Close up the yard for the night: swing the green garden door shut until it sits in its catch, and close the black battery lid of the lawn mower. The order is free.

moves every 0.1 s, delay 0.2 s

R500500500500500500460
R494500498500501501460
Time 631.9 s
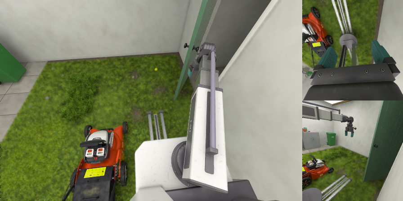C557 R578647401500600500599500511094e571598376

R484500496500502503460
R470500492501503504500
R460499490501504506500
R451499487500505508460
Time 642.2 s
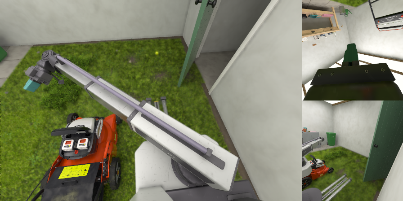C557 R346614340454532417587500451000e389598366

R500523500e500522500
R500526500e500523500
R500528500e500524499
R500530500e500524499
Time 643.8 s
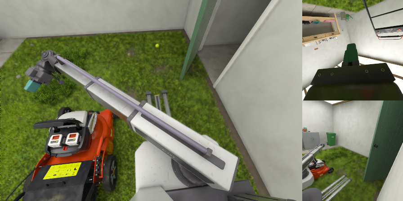C557 R346615340454534418587500451000e389598365

R500527500e500524500
R500528500e500524500
R500527500e500524500
R500527500e500524500
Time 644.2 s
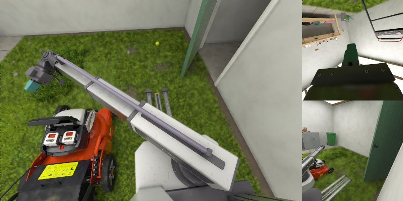C557 R346615340454534418587500451000e389598365

R500528500e500524500
R500527500e500524500
R500527500e500524500
R500526500e500523500
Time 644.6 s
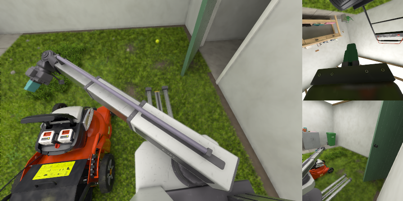C557 R346615340454534418587500451000e389598365

R500527500e500524500
R500527500e500524500
R500527500e500524500
R500526500e500524500
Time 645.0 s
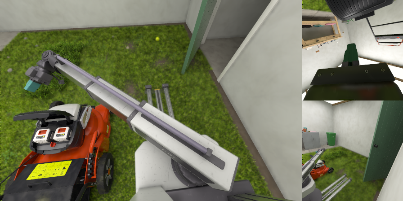C557 R346615340454534418587500451000e389598365

R500527500e500524500
R500527501e500524500
R500527500e500524500
R500526500e500524500
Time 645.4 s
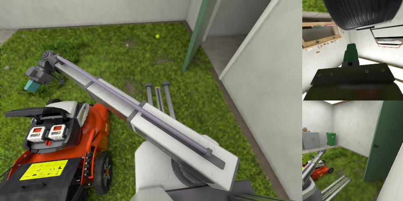C557 R346614340454534418587500451000e389598365

R500526500e500524500
R500524500e500524501
R500521500e501524501
R500516500e500519501
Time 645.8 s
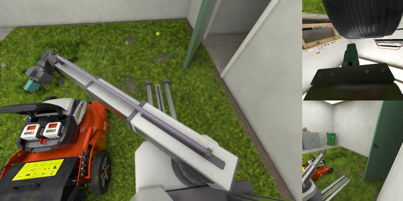C557 R346614340454534418587500451000e389598365

R500512500e500512500
R500507500e500507500
R500504500e500504500
hold
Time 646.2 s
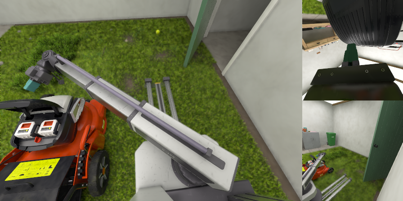C557 R346614340454532417587500451000e389598366

hold
R500500499
R497500492
R494501483
R492501478
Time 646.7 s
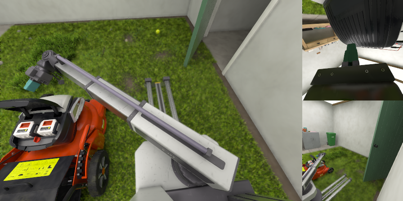C557 R346614340454532417587500451000e389598366

R492501477
R492500477
R494501478
R497502478501500499500
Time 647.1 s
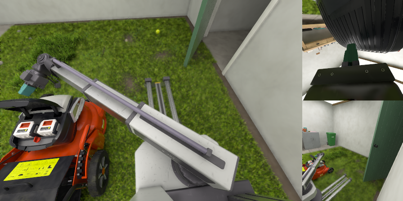C557 R344614332454533417587500452000e387598359

R500503478
R501503478502501499500
R502506478503500499500
R503508476504500498500
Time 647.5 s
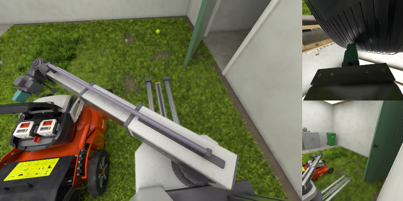C557 R342615323454534418587500451000e386598350

R503510476505500497500
R503513474507500496500
R502516472509500495500
R502519470511500494500
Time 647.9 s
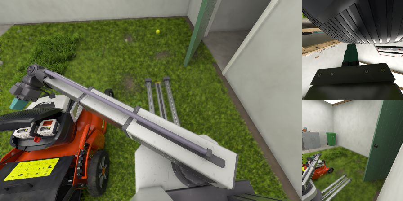C557 R343617314455540420587500451000e387598341

R502522468513500493500
R501524469515500492500
R500525472516500491500
R499525476517500491500
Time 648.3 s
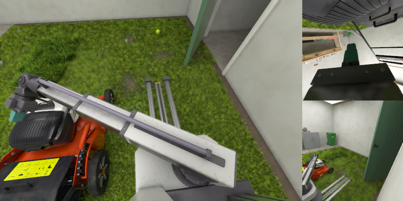C557 R344625301459555427587500451000e387598327

R499524481517500491500
R499521486516500491500
R499519490515500491500
R500515493513500492500
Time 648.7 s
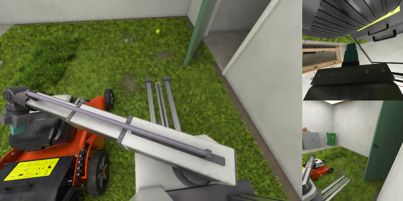C557 R344634291467574442587500451000e384598312

R500511496511500494500
R500508497509500495500
R500506499507500496500
R500503499
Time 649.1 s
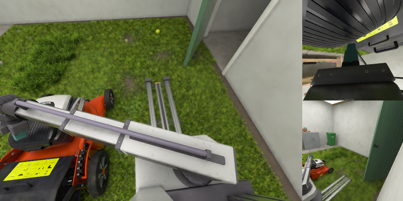C557 R344640288476587456587500451000e380598303

hold
hold
hold
hold
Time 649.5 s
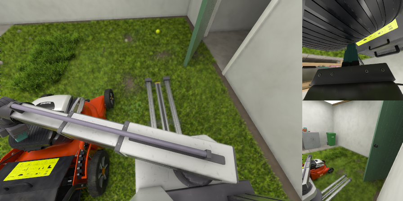C557 R344642288479590462587500451000e378598300

R500501500502500499500
R500502500503500499500
R499502500503500498500
R500502500503500498500
R500502500503500498500
R500502500503500499500
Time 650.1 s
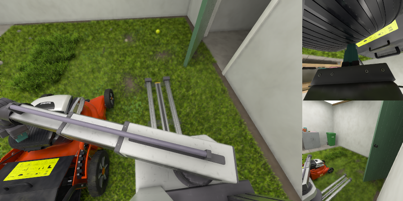C557 R343642288480591464587500451000e377598299

R500502500503500498500
R500502500504500498500
R500501500500500500500
hold
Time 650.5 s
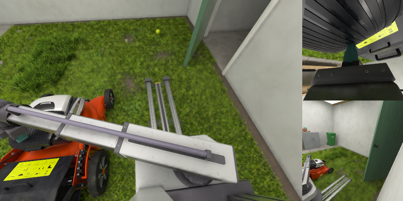C557 R343643288482593468587500451000e376598298

R500501500499500500500
hold
hold
hold
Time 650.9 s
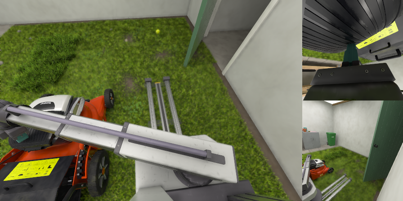C557 R343643288482593468587500451000e376598298

R500501500502501502500
R500501500504502506500
R500499500505504511500
R499497501506504514500
